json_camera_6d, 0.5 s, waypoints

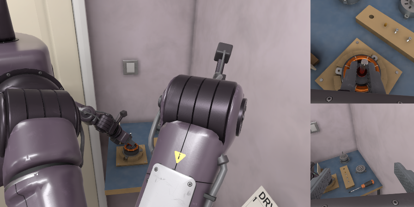R 124 -13 514, 19 -8 98, 98 13 -18, 110. L -119 188 1069, 46 50 73, 69 32 -65, 17. Base. Camera 707, 1 -91 -42
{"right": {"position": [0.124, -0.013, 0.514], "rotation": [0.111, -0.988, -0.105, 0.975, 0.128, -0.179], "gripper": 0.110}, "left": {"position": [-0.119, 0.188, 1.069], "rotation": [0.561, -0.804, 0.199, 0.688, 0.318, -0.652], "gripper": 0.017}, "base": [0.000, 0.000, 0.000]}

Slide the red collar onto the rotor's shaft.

{"right": {"position": [0.123, -0.013, 0.514], "rotation": [0.110, -0.988, -0.106, 0.975, 0.128, -0.180], "gripper": 0.110}, "left": {"position": [-0.120, 0.197, 1.072], "rotation": [0.557, -0.804, 0.207, 0.694, 0.314, -0.648], "gripper": 0.011}, "base": [-0.001, 0.000, 0.000]}
